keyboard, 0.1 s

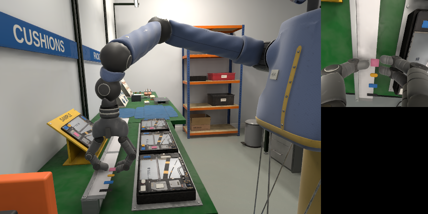R -165 316 615, -2 100 0, 100 2 8, 23, tips 0 -24 158, 15 22 160, -15 22 160. Base. Camera 1163, -1 18 98, 100 3 0

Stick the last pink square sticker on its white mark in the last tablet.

> x2 thumb 0 3 0 index 0 -2 -1 middle 0 -3 0
